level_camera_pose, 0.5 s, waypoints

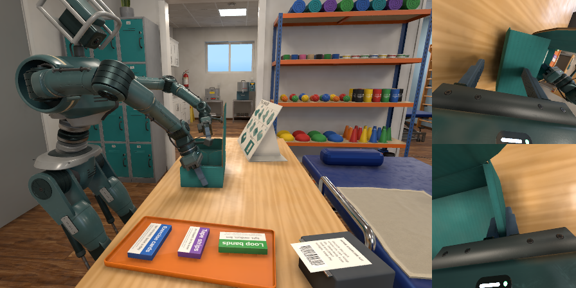R -44 361 861, 42 91 -3, -8 0 -100, 9. L -32 298 1169, 16 74 -66, -7 -66 -75, 75. Base. Camera 386, 0 25 97, 100 1 0
R489590465542591497492500400009 L492575542516574434493434425075 B500500500

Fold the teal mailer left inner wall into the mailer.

R489591465540591497492500400006 L491575524516575436493436424068
